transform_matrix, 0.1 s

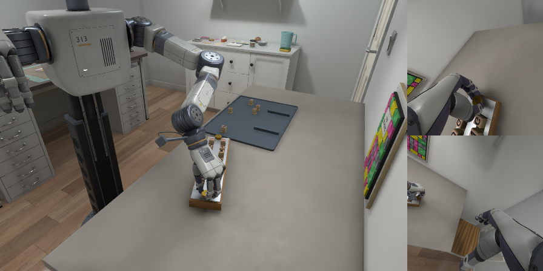R 469 -328 1261, 0 0 -100, 100 0 0, 96, tips 15 -12 123, 21 106 124, 4 106 125, -13 107 122, -28 104 102. L 647 3 911, 0 0 -100, -99 14 0, 16, tips 20 -32 123, 23 -63 125, 5 -63 124, -11 -43 56, -22 -41 51. Base. Camera 1028 -414 1434, -59 63 -50, 73 69 1
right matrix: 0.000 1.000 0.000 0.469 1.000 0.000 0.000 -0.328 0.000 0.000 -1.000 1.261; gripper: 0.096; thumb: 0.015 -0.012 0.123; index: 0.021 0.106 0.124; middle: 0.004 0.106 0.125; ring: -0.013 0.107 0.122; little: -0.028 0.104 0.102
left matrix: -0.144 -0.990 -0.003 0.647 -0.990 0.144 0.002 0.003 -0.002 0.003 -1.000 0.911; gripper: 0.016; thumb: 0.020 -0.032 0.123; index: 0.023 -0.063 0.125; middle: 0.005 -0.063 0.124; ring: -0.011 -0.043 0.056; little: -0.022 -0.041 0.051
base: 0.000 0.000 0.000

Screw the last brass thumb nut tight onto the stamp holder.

left matrix: -0.204 -0.979 -0.002 0.647 -0.979 0.204 0.002 0.003 -0.002 0.003 -1.000 0.911; gripper: 0.001; thumb: 0.013 -0.057 0.112; index: 0.022 -0.051 0.121; middle: 0.006 -0.050 0.119; ring: -0.011 -0.044 0.055; little: -0.021 -0.041 0.052
